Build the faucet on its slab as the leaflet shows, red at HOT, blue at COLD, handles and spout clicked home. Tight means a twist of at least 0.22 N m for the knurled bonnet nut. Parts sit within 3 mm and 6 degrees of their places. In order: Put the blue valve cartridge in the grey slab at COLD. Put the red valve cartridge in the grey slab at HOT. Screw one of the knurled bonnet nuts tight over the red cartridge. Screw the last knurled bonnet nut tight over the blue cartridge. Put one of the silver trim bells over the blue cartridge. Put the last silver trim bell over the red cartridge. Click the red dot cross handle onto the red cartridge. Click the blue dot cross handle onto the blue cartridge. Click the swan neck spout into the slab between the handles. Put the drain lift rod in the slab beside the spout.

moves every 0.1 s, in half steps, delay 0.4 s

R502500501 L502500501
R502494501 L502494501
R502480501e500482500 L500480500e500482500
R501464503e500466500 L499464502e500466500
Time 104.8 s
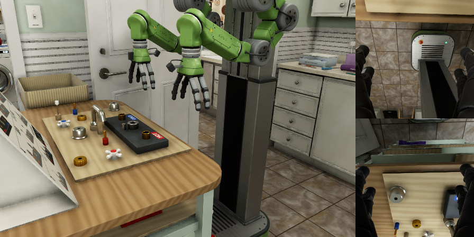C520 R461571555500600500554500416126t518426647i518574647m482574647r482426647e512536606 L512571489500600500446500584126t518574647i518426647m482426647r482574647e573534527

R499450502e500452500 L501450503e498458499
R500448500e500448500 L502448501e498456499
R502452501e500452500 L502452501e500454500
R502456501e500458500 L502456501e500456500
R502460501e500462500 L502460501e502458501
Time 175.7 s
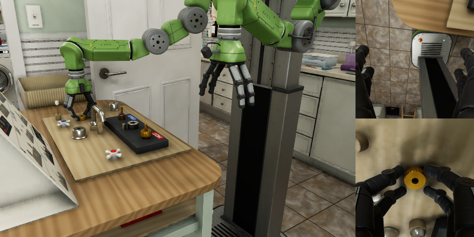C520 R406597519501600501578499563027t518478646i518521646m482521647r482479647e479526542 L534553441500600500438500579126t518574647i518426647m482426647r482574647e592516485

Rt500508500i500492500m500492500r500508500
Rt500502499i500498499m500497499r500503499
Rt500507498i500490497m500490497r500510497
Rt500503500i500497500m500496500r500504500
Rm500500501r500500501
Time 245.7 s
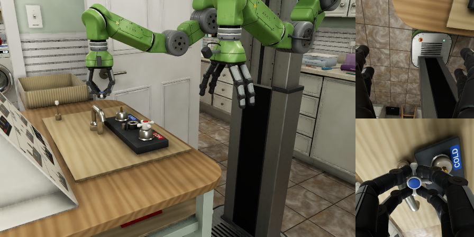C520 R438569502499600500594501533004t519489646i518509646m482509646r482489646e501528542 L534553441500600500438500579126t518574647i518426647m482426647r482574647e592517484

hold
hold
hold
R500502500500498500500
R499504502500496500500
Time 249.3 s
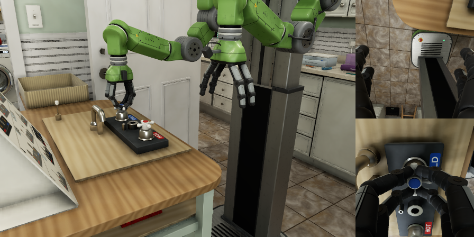C520 R449580503500600500583500555001t518492644i518508645m482509646r482491645e510533547 L534553441500600500438500579126t518574647i518426647m482426647r482574647e592517484

R501482498t500494500i500506500m500506500r500495500
R496466494t500489501i500511501m500513500r500489501
R482460484t500491502m500511501
R465462467m500506500r500493501
R446464448500502500500t501498501
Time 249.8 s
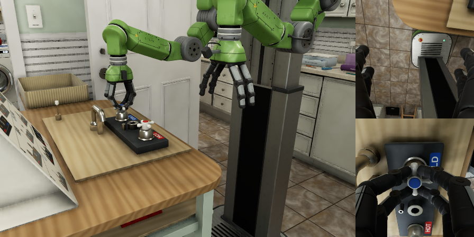C520 R449580503500600500583500556007t518489644i518512645m482512646r482488645e510533547 L534553441500600500438500579126t518574647i518426647m482426647r482574647e592517484

R432470437
R437480443
R453492457t500499500
R476498477497502501500
hold
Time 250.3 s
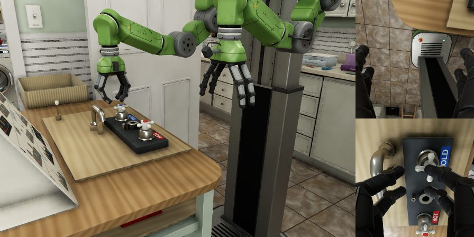C520 R440570494500600501584499555028t518478646i518522646m482523646r482478646e497526537 L534553441500600500438500579126t518574647i518426647m482426647r482574647e592517484

R503496503
hold
R502502501
R499518502
R499532504
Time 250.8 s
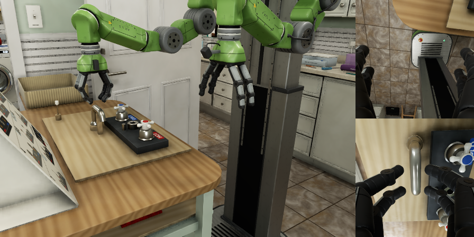C520 R431568486501600500584499554029t519477646i518522646m482523646r482478646e491524532 L534553441500600500438500579126t518574647i518426647m482426647r482574647e592517484

R501540504
R503538503
R503524503
hold
hold
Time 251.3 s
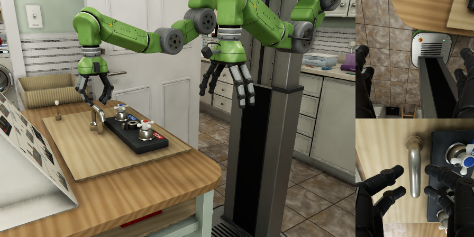C520 R431573486500600500584500554029t519477646i518522646m482523646r482477646e491526532 L534553441500600500438500579126t518574647i518426647m482426647r482574647e592517484

hold
Rt500502500i500498500m500498500r500502500
Rt500504500i500496500m500496500r500504500
Rt500504500
Rt500504500i500496500m500496500r500504500
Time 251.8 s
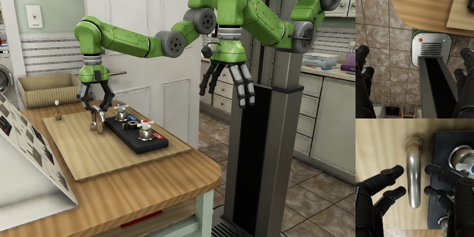C520 R432577486500600500584500554029t519477646i518522646m482523646r482478646e492528533 L534553441500600500438500579126t518574647i518426647m482426647r482574647e592517484

Rt500504500i500496500m500496500r500504500
Rt500504500i500496500m500496500
Rt500499500i500501500m500496500r500501500
Rt500511496i500484494m500484494r500516494
Rt500523489i500467483m500468483r500532483
Rt500532481i500457471m500458471r500543471
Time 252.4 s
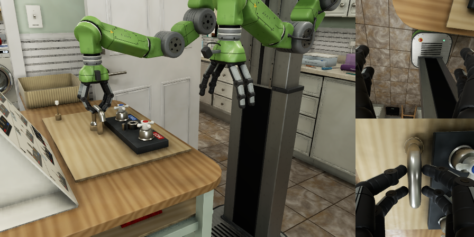C520 R431577486500600500584500554019t519483647i518518646m482518646r482482646e492528533 L534553441500600500438500579126t518574647i518426647m482426647r482574647e592517484

R502496501i500458472
R502484501t500530482m500459472r500541472
R502472501t500529483r500541473
R502464501
R504458501500498500500
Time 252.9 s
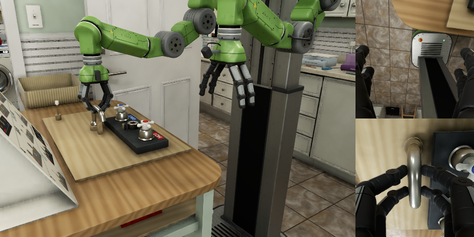C520 R431577486500600500584500554014t519485645i518515646m482515646r482485645e492528533 L534553441500600500438500579126t518574647i518426647m482426647r482574647e592517484

R515448501500486500500
R527442501500468500500
R549444499500444500500
R566450499500426500500
R573468501500420500500
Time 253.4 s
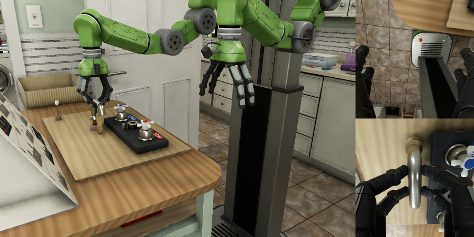C520 R432569487500600500583500555014t519485645i518515646m482515646r482485645e492524532 L534553441500600500438500579126t518574647i518426647m482426647r482574647e592517484

R575488502500418500500
R582506500503408499500
R587514499503398499500
R585516499501402498500
R576514500498414499500
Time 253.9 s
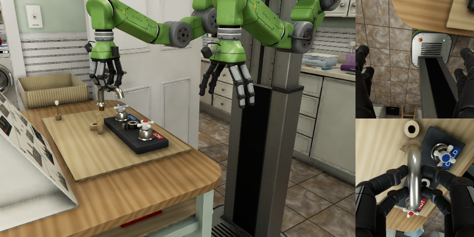C520 R444558486500600499546501589014t519485645i518515646m482515646r482485645e500518536 L534553441500600500438500579126t518574647i518426647m482426647r482574647e592517484

R559514501498434499500e530512523
R539516503501456498500e518514515
R518510502501478498500e508506507
R506502500e503500503
Re500500500
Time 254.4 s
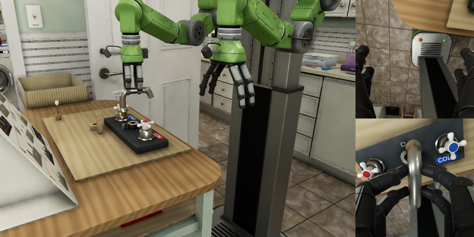C520 R467562486499600500459500591014t519485645i518515646m482515646r482485645e515519545 L534553441500600500438500579126t518574647i518426647m482426647r482574647e592517484

R502498501500500500500
R501498503
R501500503
R499504504500498500500
R499506502
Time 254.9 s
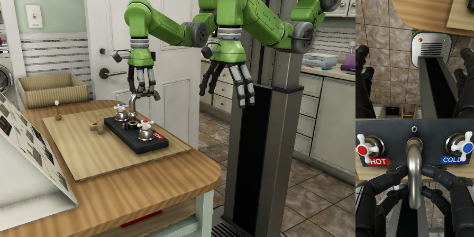C520 R471564486500600500446500584014t519485645i518515646m482515646r482485645e516520546 L534553441500600500438500579126t518574647i518426647m482426647r482574647e592517484

R499508502
R501508503
R501506503
R502506501
R502508501
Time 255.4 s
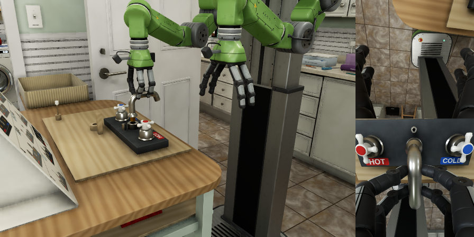C520 R470565486500600500445500583014t519485645i518515646m482515646r482485645e516520546 L534553441500600500438500579126t518574647i518426647m482426647r482574647e592517484

hold
hold
hold
hold
R502508501
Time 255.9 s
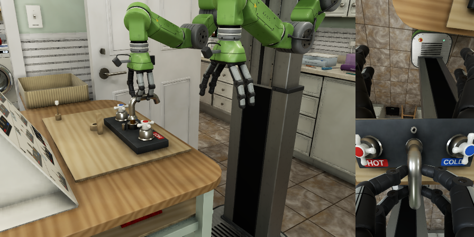C520 R470568486500600500445500583014t519485645i518515646m482515645r482485645e516522546 L534553441500600500438500579126t518574647i518426647m482426647r482574647e592517484

R502516501
R501520503
R501518503
R501520503
R499528502
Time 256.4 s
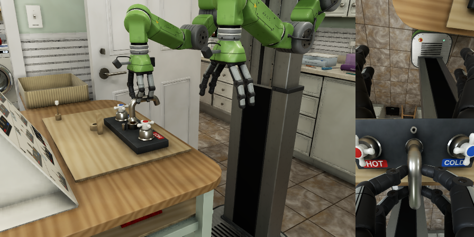C520 R470569486500600500445500583014t519485645i518515646m482515645r482485645e516523546 L534553441500600500438500579126t518574647i518426647m482426647r482574647e592517484

R497534501
R497540501
R497542501
R497538501
R497518501
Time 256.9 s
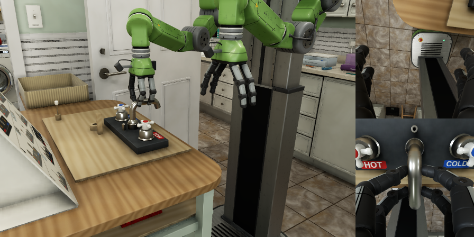C520 R471571486499600499445500583014t519485645i518515645m482515645r482485645e516524547 L535553441500600500438500579126t518574647i518426647m482426647r482574647e592517484

R496500501
R496498501
hold
hold
R497500501
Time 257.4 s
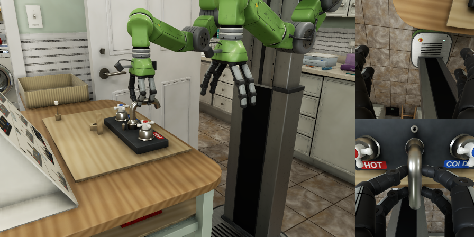C520 R471571486499600499445500583014t519486645i518515645m482515645r482485645e516524547 L535553441500600500438500579126t518574647i518426647m482426647r482574647e592517484

R499498502500500500500
hold
hold
hold
Rt500525486i500464479m500464479r500536478
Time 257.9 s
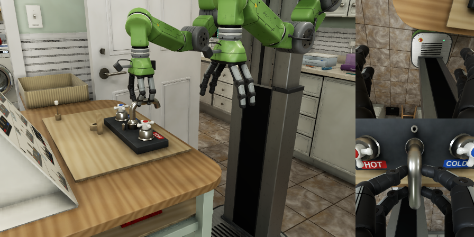C520 R471571486500600500445500583014t519485645i518515645m482515645r482485645e516524547 L534553441500600500438500579126t518574647i518426647m482426647r482574647e592517484

R499500502t500511495i500483493m500484493r500517493
Rt500499500i500500501m500500501r500500501
R497498501t500499500i500501500m500501500r500499500
Rt500499500i500501500m500501500r500499500
R499496502t500499499i500502499m500502499r500499499
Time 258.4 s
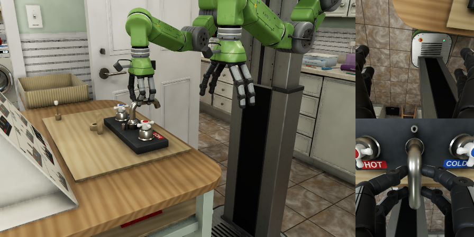C520 R471571486500600500445500583015t519485645i518515645m482515645r482484645e516524547 L534553441500600500438500579126t518574647i518426647m482426647r482574647e592517484

R499480502t500498499m500502499r500499499
R499464502500502500500i500502500m500502500
R490460505500506500500t500499500m500502500r500499500
R475466513500514500500t500498501i500503501m500503501r500498501
R449480521500528500500i500503501m500503501r500497501
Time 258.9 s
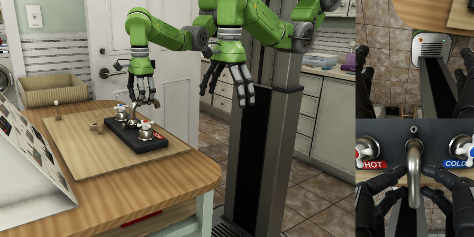C520 R470569486500600500445500583021t519481645i518518645m482518645r482481646e516523546 L534553441500600500438500579126t518574647i518426647m482426647r482574647e592517484

R423496529500540500500t500498501i500503501m500503501
R396508535500552500500t500498501
R379514540500560500500m500502501
R372518544502564501500
R371518546501564503500
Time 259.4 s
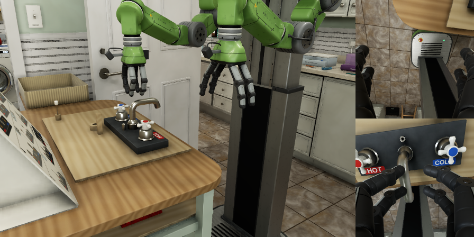C520 R460562490500600500462500592027t519479646i518521646m482521646r482478646e511519544 L534553441500600500438500579126t518574647i518426647m482426647r482574647e592517484

R373518546501564503500
R373518546499566502500i500501500
R374518544499566504500
R374518544501566504500
R380516542501562503500
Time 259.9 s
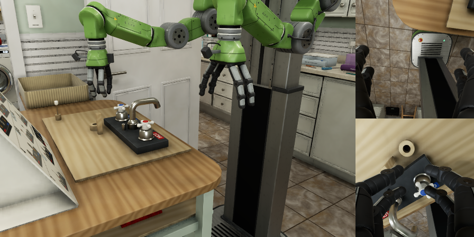C520 R430567500501600500512500599029t519477646i518522646m482523647r482478646e496520539 L534553441500600500438500579126t518574647i518426647m482426647r482574647e592517484

R391514537501556504500
R415510528499544504500
R441508520499532504500
R472502509
R493500502
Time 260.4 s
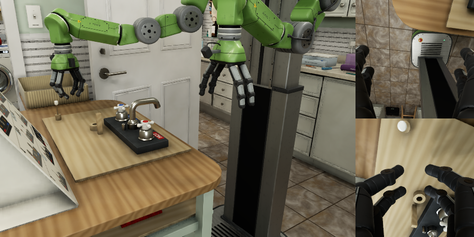C520 R394572512502600501568499573030t519477646i518523646m482523647r482478646e466513537 L534553441500600500438500579126t518574647i518426647m482426647r482574647e592517484

hold
hold
R503498499500502500500
hold
R502508501
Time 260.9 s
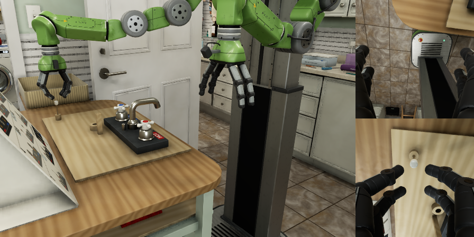C520 R386573515500600500578500563030t519477646i518523646m482523647r482478646e459509538 L534553441500600500438500579126t518574647i518426647m482426647r482574647e592517484

R502524501
R503536499
R503538499
R503530499
R502514501
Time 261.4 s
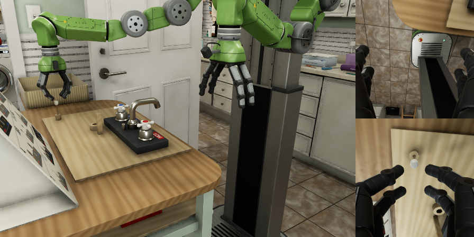C520 R385575514501600500578500562030t519477646i518523646m482523647r482478646e459509537 L534553441500600500438500579126t518574647i518426647m482426647r482574647e592517484

hold
hold
hold
hold
Rt500502500i500498500m500497499r500502500
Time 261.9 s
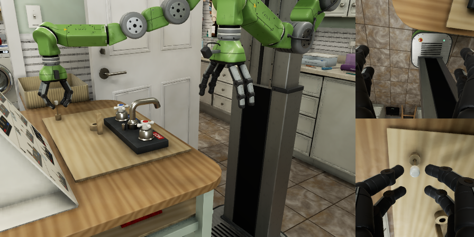C520 R385582514501600500578499562030t519477646i518523646m482523647r482478646e458511537 L534553441500600500438500579126t518574647i518426647m482426647r482574647e592517484

Rt500504500i500496500m500494499r500504500
Rt500504500m500495500
Rt500504500i500496500m500496500r500504500
Rt500504500i500496500m500496500r500504500
Rt500504500i500496500m500495500r500504500
Rt500504500i500496500r500504500
Rt500504500i500496500m500496500r500504500
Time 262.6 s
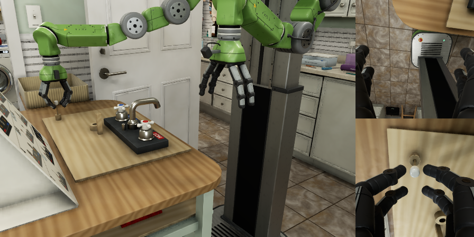C520 R385582514501600500578500563022t519482646i518519646m482518646r482482646e459511537 L534553441500600500438500579126t518574647i518426647m482426647r482574647e592517484

Rt500504500i500496500m500495500r500504500
Rt500499500i500501500r500504500
Rt500499500i500501500m500495500r500504500
Rm500495500r500504500
Rm500495500r500504500
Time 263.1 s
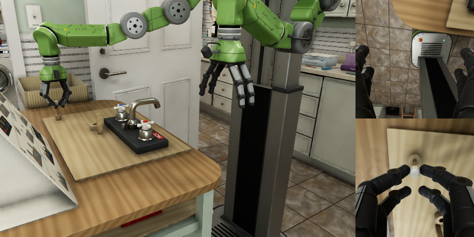C520 R385582514501600500578500563012t519487647i518515647m482512646r482487646e459511537 L534553441500600500438500579126t518574647i518426647m482426647r482574647e592517484

Rr500504500
Rt500501500i500499500m500499500r500501500
Rt500505498i500493498m500494497r500505497
Rt500502500i500498500m500498500r500503500
Rm500497499r500502500
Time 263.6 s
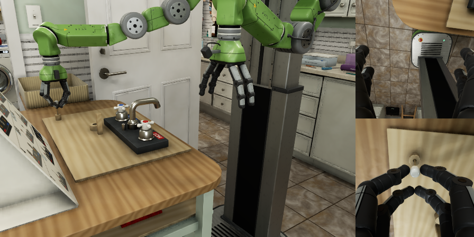C520 R385582514501600500578500563014t519486647i518516647m482506647r482492647e459511537 L534553441500600500438500579126t518574647i518426647m482426647r482574647e592517484

Rt500504499i500494498m500492497r500507498
Rt500508497i500488495m500487494r500512494
Rt500509496i500486494m500486493r500514493
R504496501t500510496m500485493r500514493
R504494501t500509496
R504484501
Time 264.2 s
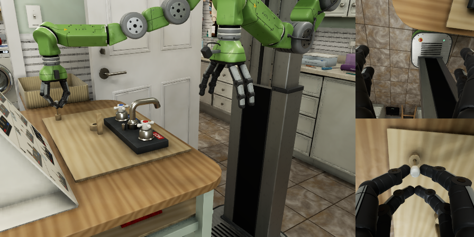C520 R385582514501600500578500563011t519488647i518514647m482505647r482493647e459511537 L534553441500600500438500579126t518574647i518426647m482426647r482574647e592517484

R504472501
R504464501
R504462501
R504460499
R507456498500502500500
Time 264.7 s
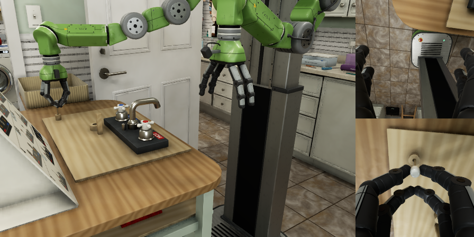C520 R385581514500600500578500563009t519488646i518513646m482504647r482493646e459511537 L534553441500600500438500579126t518574647i518426647m482426647r482574647e592517484

R521456494500512500500
R541460491500524500500
R571470484500542500500
R599480474501558498500
R618488461501572498500
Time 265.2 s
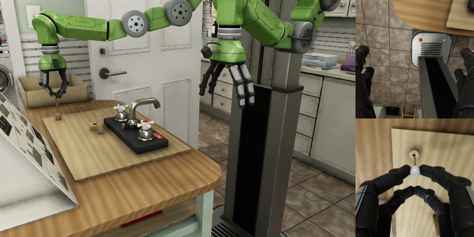C520 R386570514500600500579500561009t519489646i518513646m482504647r482493646e461510538 L534553441500600500438500579126t518574647i518426647m482426647r482574647e592517484

R626490449501582498500
R623494435501586498500
R616500423501588496500
R606504411501588496500
R596508403501586496500
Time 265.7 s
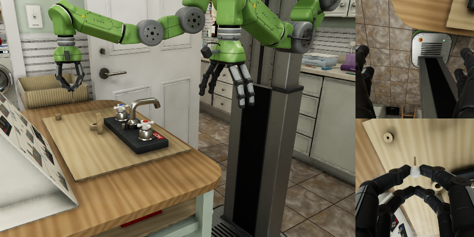C520 R409564508499600499599501517009t519489646i518513646m482504647r482493646e481521537 L534553441500600500438500579126t518574647i518426647m482426647r482574647e592517484

R582510399499582497500
R570512403499574497500
R553508423499556497500
R537504447498538499500
R519502475500520500500
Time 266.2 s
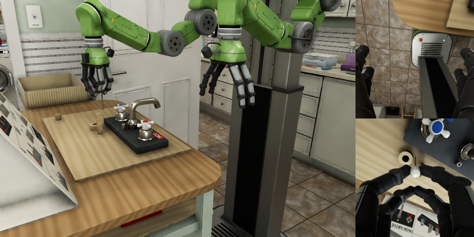C520 R437565486499600501582501442009t519489646i518513646m482504647r482493646e494529530 L534553441500600500438500579126t518574647i518426647m482426647r482574647e592517484

R508500494
hold
hold
hold
hold
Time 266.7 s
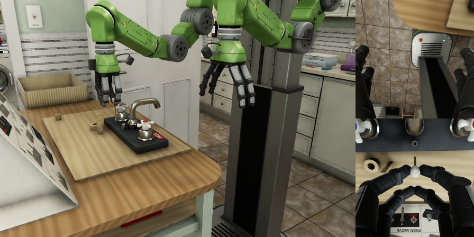C520 R447566470500600501554501416009t519489646i518513646m482504647r482493646e495530524 L534553440500600500438500579126t518574647i518426647m482426647r482574647e592517484

R505502504
R510504508
R515506511
R517506512
R517506512
